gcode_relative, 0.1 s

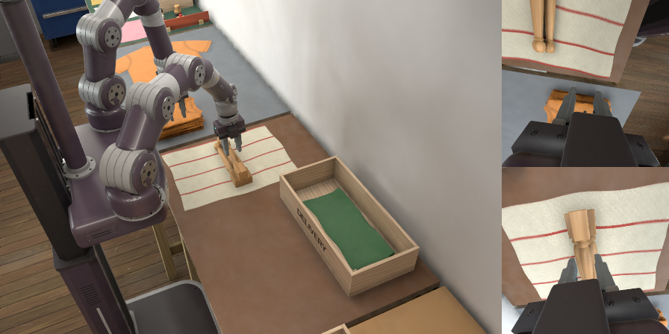R 414 151 899, 1 -2 -100, -100 -4 -1, 35. L 282 345 963, 0 0 -100, -100 0 0, 35. Base. Camera 55 -1057 1923, 25 71 -66, 92 -38 -6

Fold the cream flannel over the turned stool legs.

T1 G91 G1 X-6.0 Y-3.5 Z0.3 A0.2 B0.2 C6.2 S35.2
T2 G91 G1 X-2.2 Y-0.3 Z-2.7
